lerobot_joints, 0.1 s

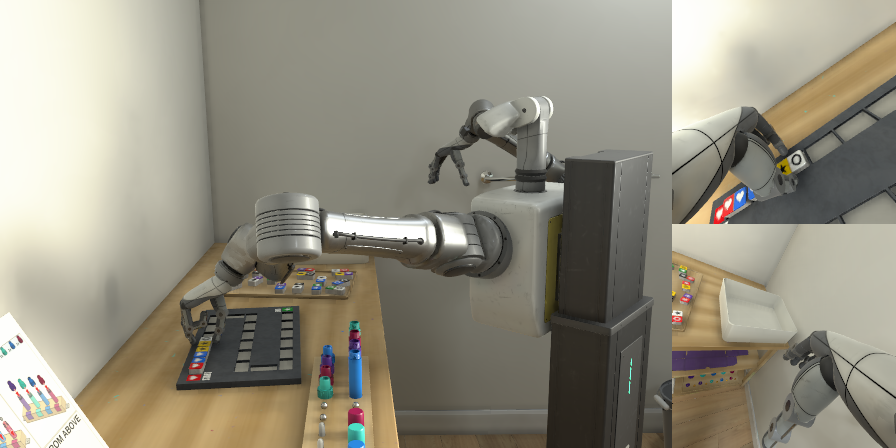R joints 42 82 -2 122 82 -98 44, 547 -423 1061, 0 0 -100, 100 0 0, 104, tips 9 -10 133, 25 112 135, 7 113 135, -11 113 131. L joints 61 102 -79 129 50 -70 104, 529 524 833, 0 0 -100, -68 -73 0, 18, tips 15 -27 134, 17 -75 135, 7 -47 75, -11 -44 66. Torso joints 551. Base. Camera -593 1269 1349, 68 -70 -20, -72 -69 -2
{"right_j1.pos": 42.4, "right_j2.pos": 82.2, "right_j3.pos": -2.0, "right_j4.pos": 122.4, "right_j5.pos": 81.5, "right_j6.pos": -97.7, "right_j7.pos": 44.0, "right_grip.pos": 100, "right_thumb_x.pos": 8.8, "right_thumb_y.pos": -10.0, "right_thumb_z.pos": 133.1, "right_index_x.pos": 24.9, "right_index_y.pos": 112.2, "right_index_z.pos": 134.9, "right_middle_x.pos": 6.5, "right_middle_y.pos": 112.7, "right_middle_z.pos": 135.3, "right_ring_x.pos": -11.4, "right_ring_y.pos": 113.1, "right_ring_z.pos": 131.3, "left_j1.pos": 60.7, "left_j2.pos": 102.1, "left_j3.pos": -79.0, "left_j4.pos": 129.2, "left_j5.pos": 49.7, "left_j6.pos": -69.8, "left_j7.pos": 104.0, "left_grip.pos": 17, "left_thumb_x.pos": 14.7, "left_thumb_y.pos": -26.6, "left_thumb_z.pos": 133.7, "left_index_x.pos": 16.8, "left_index_y.pos": -74.5, "left_index_z.pos": 135.3, "left_middle_x.pos": 7.3, "left_middle_y.pos": -47.0, "left_middle_z.pos": 75.1, "left_ring_x.pos": -10.6, "left_ring_y.pos": -44.3, "left_ring_z.pos": 66.4, "t1.pos": 551.2, "forward.pos": 0.0, "left.pos": 0.0, "turn_left.pos": 0.0}

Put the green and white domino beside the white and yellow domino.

{"right_j1.pos": 42.4, "right_j2.pos": 82.2, "right_j3.pos": -2.0, "right_j4.pos": 122.4, "right_j5.pos": 81.5, "right_j6.pos": -97.7, "right_j7.pos": 44.0, "right_grip.pos": 100, "right_thumb_x.pos": 8.8, "right_thumb_y.pos": -9.9, "right_thumb_z.pos": 133.1, "right_index_x.pos": 24.9, "right_index_y.pos": 112.2, "right_index_z.pos": 134.9, "right_middle_x.pos": 6.5, "right_middle_y.pos": 112.7, "right_middle_z.pos": 135.4, "right_ring_x.pos": -11.4, "right_ring_y.pos": 113.0, "right_ring_z.pos": 131.4, "left_j1.pos": 62.4, "left_j2.pos": 102.7, "left_j3.pos": -77.6, "left_j4.pos": 130.0, "left_j5.pos": 52.3, "left_j6.pos": -71.7, "left_j7.pos": 102.9, "left_grip.pos": 18, "left_thumb_x.pos": 15.1, "left_thumb_y.pos": -26.3, "left_thumb_z.pos": 133.8, "left_index_x.pos": 16.8, "left_index_y.pos": -74.9, "left_index_z.pos": 135.3, "left_middle_x.pos": 6.3, "left_middle_y.pos": -47.2, "left_middle_z.pos": 78.6, "left_ring_x.pos": -10.6, "left_ring_y.pos": -43.8, "left_ring_z.pos": 69.4, "t1.pos": 551.3, "forward.pos": 0.0, "left.pos": 0.0, "turn_left.pos": 0.0}
